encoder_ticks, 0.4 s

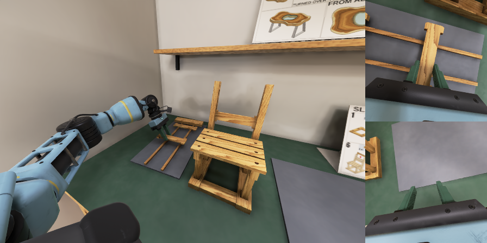R joints 104 57 -50 139 -108 96 57, 456 -214 150, 55 16 -82, 27 -96 -1, 52. L joints 112 68 -73 64 -71 87 -73, 564 517 61, 17 -43 -89, -93 -36 -1, 33. Torso joints 343. Base. Head 43 26. Camera 202 63 435, 66 61 -44, 68 -73 0
3230,2700,1478,3631,818,3138,2700,52,3323,2822,1215,2777,1243,3041,1215,33,343,0,0,2048,2538,2345

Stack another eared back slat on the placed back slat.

3230,2700,1478,3631,818,3138,2700,52,3423,2817,1265,2823,1203,3111,1287,23,343,0,0,2048,2537,2344
